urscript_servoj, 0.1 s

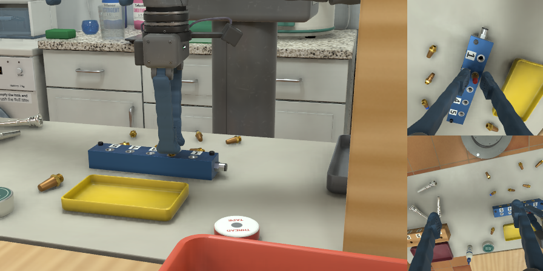R joints 103 50 -81 129 -115 123 -142, 373 -183 252, 0 0 -100, 0 100 0, 124. L joints 76 18 -83 94 -141 114 137, 502 9 53, 0 1 -100, 99 16 0, 19. Camera 1220 293 300, -91 -29 -30, -30 95 -1
servoj([1.7895, 0.8708, -1.4099, 2.2447, -1.9990, 2.1525, -2.4753]) # right
rq_move(0) # right
servoj([1.3228, 0.3065, -1.4561, 1.6427, -2.4665, 1.9953, 2.3900]) # left
rq_move(215) # left

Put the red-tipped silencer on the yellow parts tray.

servoj([1.4004, 0.3150, -1.5566, 1.6455, -2.3346, 1.8751, 1.7979]) # left
